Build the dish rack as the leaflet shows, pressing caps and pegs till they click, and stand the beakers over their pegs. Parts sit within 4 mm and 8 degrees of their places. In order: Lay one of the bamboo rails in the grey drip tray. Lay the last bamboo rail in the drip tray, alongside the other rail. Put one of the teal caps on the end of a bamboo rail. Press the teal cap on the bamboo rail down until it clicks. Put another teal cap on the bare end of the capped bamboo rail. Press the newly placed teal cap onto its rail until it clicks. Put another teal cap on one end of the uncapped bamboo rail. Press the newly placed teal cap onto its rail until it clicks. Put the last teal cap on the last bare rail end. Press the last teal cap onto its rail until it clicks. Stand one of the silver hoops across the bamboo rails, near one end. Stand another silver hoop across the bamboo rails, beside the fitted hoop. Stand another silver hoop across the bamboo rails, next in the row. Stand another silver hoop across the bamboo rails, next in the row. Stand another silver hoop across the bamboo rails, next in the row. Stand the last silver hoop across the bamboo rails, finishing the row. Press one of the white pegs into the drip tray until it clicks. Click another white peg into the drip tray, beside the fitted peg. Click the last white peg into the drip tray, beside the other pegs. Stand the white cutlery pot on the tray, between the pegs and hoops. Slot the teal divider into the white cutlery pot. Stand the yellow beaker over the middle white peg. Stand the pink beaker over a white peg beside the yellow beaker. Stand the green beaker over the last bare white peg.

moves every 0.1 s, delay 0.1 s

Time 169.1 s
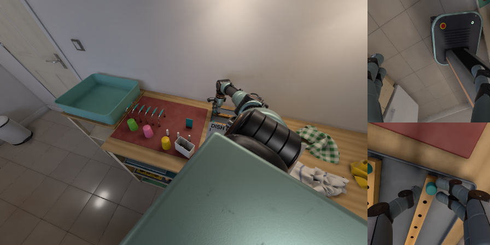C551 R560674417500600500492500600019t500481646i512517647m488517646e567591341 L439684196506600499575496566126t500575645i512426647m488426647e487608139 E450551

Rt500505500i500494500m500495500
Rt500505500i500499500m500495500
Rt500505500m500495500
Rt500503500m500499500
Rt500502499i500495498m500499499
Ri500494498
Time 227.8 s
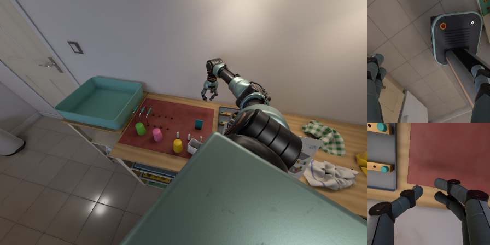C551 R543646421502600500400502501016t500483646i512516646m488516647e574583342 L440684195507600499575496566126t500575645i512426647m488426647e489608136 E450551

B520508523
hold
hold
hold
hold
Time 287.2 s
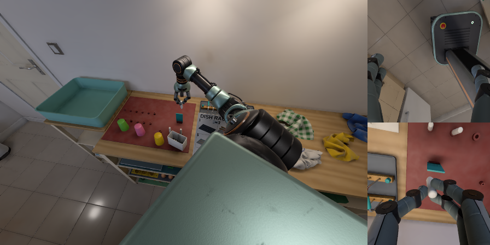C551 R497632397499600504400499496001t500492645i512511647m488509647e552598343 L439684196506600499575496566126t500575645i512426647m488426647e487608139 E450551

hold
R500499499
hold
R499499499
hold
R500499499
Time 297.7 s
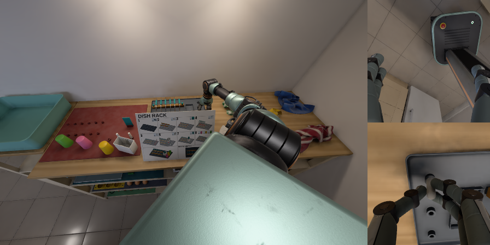C551 R536671412494600500401494489005t500489645i512511647m488510647e566595339 L439684196506600499575496566126t500575645i512426647m488426647e487608138 E450551

hold
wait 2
Ri500499500m500499500
Rt500501500i500501500m500501500
Rt500498500i500502500m500502500
Rt500497500i500503500m500503500
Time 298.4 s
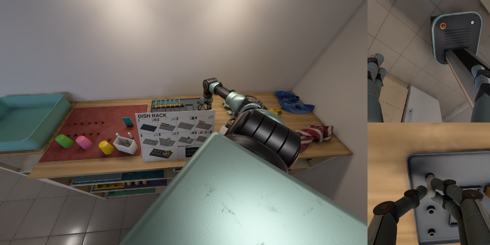C551 R536669412495600500401495489005t500489645i512511647m488510647e567594339 L439684196506600499575496566126t500575645i512426647m488426647e487608138 E450551

Rt500495500i500504500m500504500
Rt500495500i500505500m500505500
Ri500503500
hold
hold
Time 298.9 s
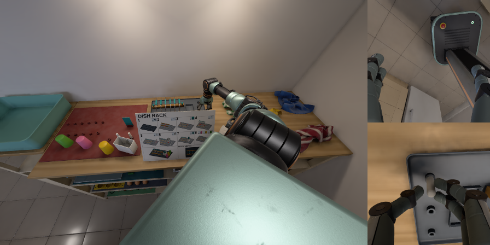C551 R536669412494600500401494489016t500483645i512516647m488516647e567594340 L439684196506600499575496566126t500575645i512426647m488426647e487608139 E450551

hold
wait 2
R500488499t500495500i500505499m500504499
R500478499
R499469499i500504500
R494464498m500502500
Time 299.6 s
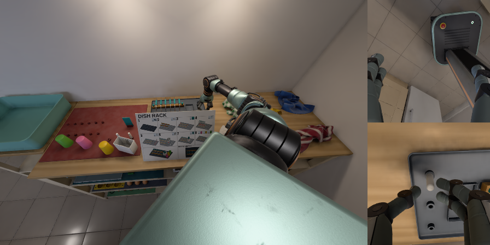C551 R536663412494600500401494489024t500479645i512520646m488519646e569591340 L439684196506600499575496566126t500575645i512426647m488426647e487608138 E450551

R483461499500501500500
R470462499
R458471499500502499500
R450480498
R446489496500502499500
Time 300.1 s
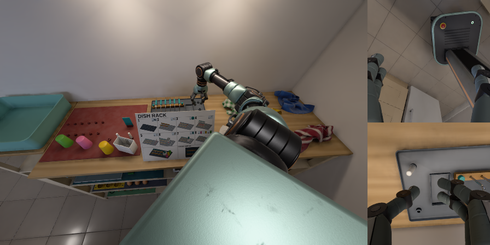C551 R521646412495600501400495492026t500478645i512521647m488520646e567588343 L439684196506600499575496566126t500575645i512426647m488426647e487608139 E450551

R446495495500502499500
R446498492500502499500
R447498490500502499500
R447499488500502499500
R447499487500502499500
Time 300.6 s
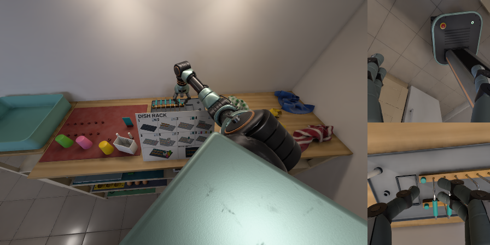C551 R493644409497600500400497495026t500478645i512521647m488521646e541600344 L440684196506600499575496566126t500575645i512426647m488426647e487608138 E450551

R447499485500502499500
R448499483501502499500
R450499481501502499500
R450499480500502499500
R453499480500502499500
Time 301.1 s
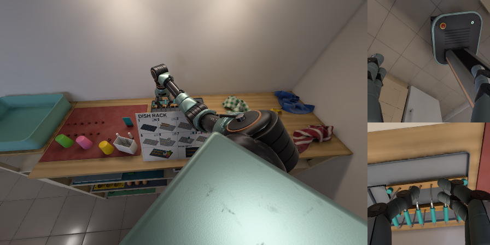C551 R465644401499600500400499499026t500478645i512521647m488521646e516603340 L440684196506600499575496566126t500575645i512426647m488426647e488608138 E450551

R457499480
R467499483500501500500
R478498488500501500500
R490499493
hold
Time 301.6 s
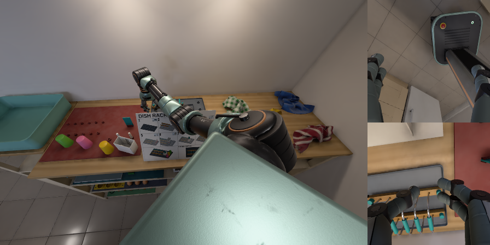C551 R447644393500600500400500501026t500478645i512521647m488521646e500600335 L440684196506600499575496566126t500575645i512426647m488426647e488608139 E450551

hold
hold
hold
hold
B501503497
B506510490
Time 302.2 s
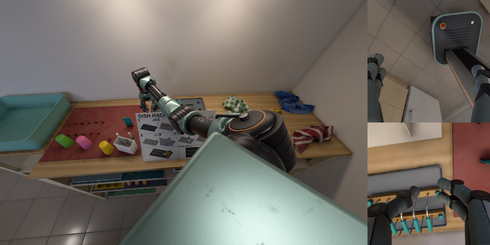C551 R447644393500600500400500501026t500478645i512521647m488521646e499600334 L440684196506600499575496566126t500575645i512426647m488426647e488608138 E450551

B512521479
B519532467
B525541458
B530548450
B533552446
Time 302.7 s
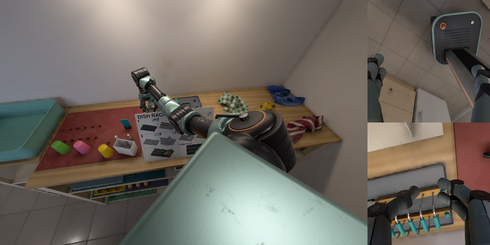C551 R446644392500600500400500501026t500478645i512521647m488521646e497600334 L439684196506600499575496566126t500575645i512426647m488426647e485608138 E450551

B535555442
B535555441
B532551445
B530548449
B526542456
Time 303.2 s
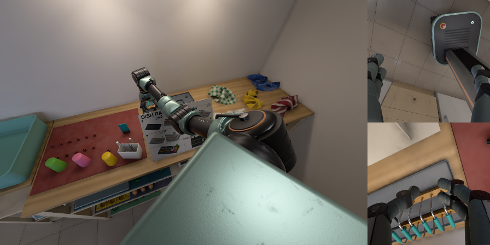C551 R447645393500600500400500501026t500478645i512521647m488521646e499600335 L440684196506600500575495566126t500575645i512426647m488426647e488608139 E450551

B520533466
R504499501 B514523476
B507511488
hold
hold
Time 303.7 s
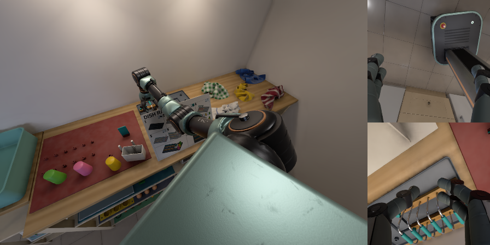C551 R448644393500600500400500501026t500478645i512521647m488521646e501600335 L441685196507600500575495566126t500575645i512426647m488426647e490608139 E450551

hold
hold
hold
R491499493500498500500
R484499487500496500500
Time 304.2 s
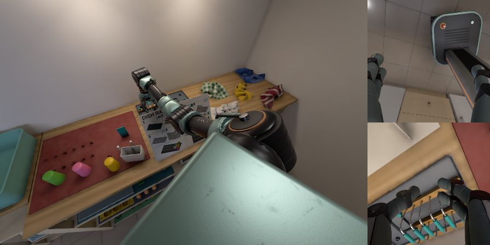C551 R447644393500600500400500501026t500478645i512521647m488521646e499600334 L440684196506600499575496566126t500575645i512426647m488426647e487608139 E450551

R475499478500494500500
R469499470500492500500
R467499463500490500500
R469498460501490500500
R471499455500490500500
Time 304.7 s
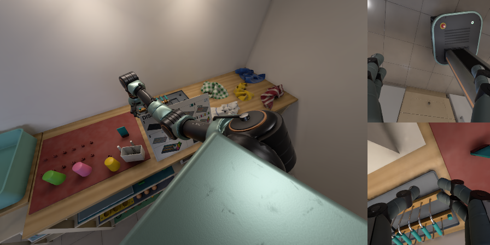C551 R433644381500600500401500489026t500478645i512521647m488521646e490601327 L440684196506600499575496566126t500575645i512426647m488426647e488608138 E450551

R476500453500489500500
R482504452500490500500
R488510453500491500500
R493519462500493500500
R496527472500494500500
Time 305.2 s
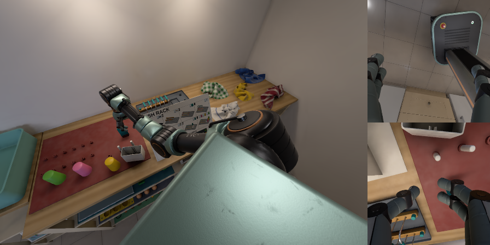C551 R422646357500600500404500471026t500478645i512521647m488521646e483607310 L440684196506600499575496566126t500575645i512426647m488426647e488608139 E450551

R499526486
R500521495
R501511500
hold
hold
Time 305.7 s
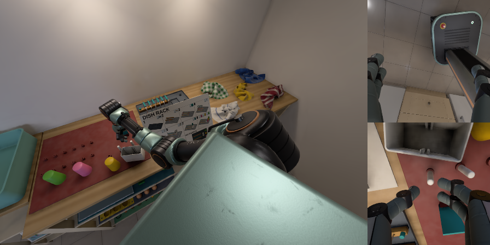C551 R420658349500600500406500466026t500478645i512521647m488521646e484611304 L440684196506600500575496566126t500575645i512426647m488426647e488608139 E450551

hold
hold
hold
R502500501
hold
hold
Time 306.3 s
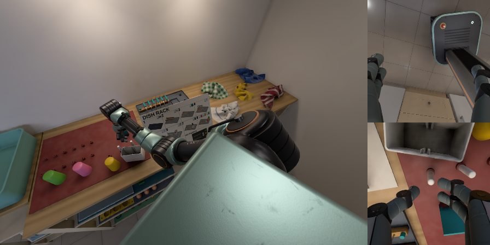C551 R420658349500600500406500466026t500478645i512521647m488521646e484611304 L440684196506600500575496566126t500575645i512426647m488426647e488608139 E450551

hold
R501507499
R500516499
R500519499
R500518499
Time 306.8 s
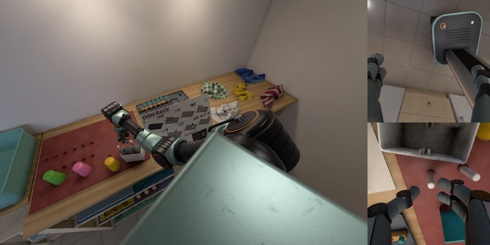C551 R420662349500600500406500466026t500478645i512521647m488521646e485612304 L440684196506600500575496566126t500575645i512426647m488426647e488608139 E450551

R501515499
R501511500
R501505500
hold
hold
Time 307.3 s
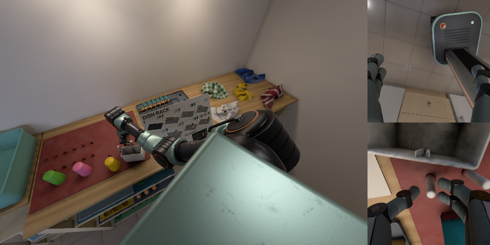C551 R420669349500600500406500466026t500478645i512521647m488521646e485612304 L440684196506600500575496566126t500575645i512426647m488426647e488608139 E450551

Rt500504500i500495500m500496500
Rt500505500
Rt500505500i500494500m500495500
Rt500505500i500494500m500495500
Rt500505500i500494500m500495500
Rt500505500i500494500m500495500
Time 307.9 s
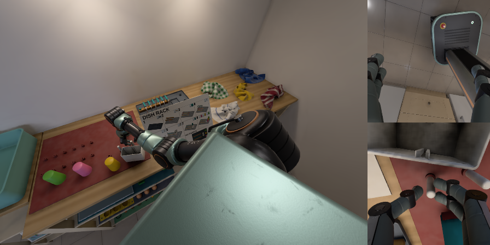C551 R420669349500600500406500466014t500484645i512514647m488515646e485612304 L440684196506600500575496566126t500575645i512426647m488426647e488608139 E450551

Rt500505500i500494500m500495500
Rt500505500i500494500m500495500
Rt500505500i500494499m500495500
Rt500501500i500498499m500499500
Rt500505497i500496497m500497498
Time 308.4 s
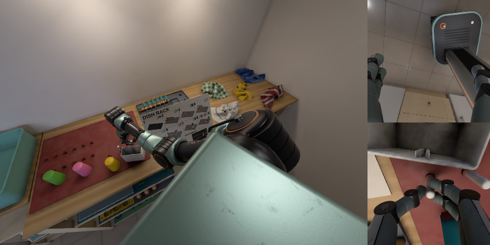C551 R420669349500600500406500466004t500489646i512508648m488510647e485612304 L440684196506600500575496566126t500575645i512426647m488426647e488608139 E450551

Rt500509495i500493496m500494496
Rt500511494i500491496m500492496
Ri500493497
Rt500509496m500492497
hold
hold
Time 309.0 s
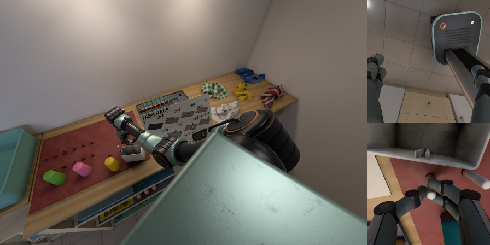C551 R420669349500600500406500466001t500490645i512507646m488510646e485612304 L440684196506600500575496566126t500575645i512426647m488426647e488608139 E450551

R502492500
R502484500
R501478500
R501475500
R503466505
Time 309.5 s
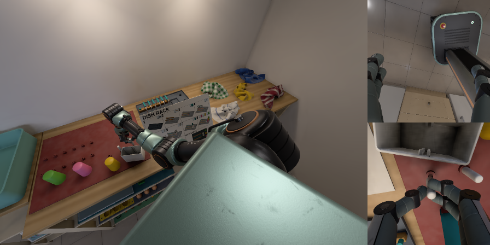C551 R420662349500600500406500466001t500490645i512507646m488510646e485612304 L440684196506600500575496566126t500575645i512426647m488426647e488608139 E450551

R505459511500501501500
R509457520501502503500
R514459528502503503500
R520465536502504503500
R523472539502505502500
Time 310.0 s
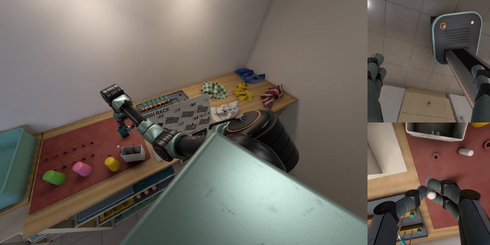C551 R424642359496600503405497469001t500490645i512507646m488510646e486609310 L440684196506600500575495566126t500575645i512426647m488426647e488608139 E450551

R526479542502505501500
R528484542501505500500
R532488543500505500500
R534491542500505500500
R537495539500506499500
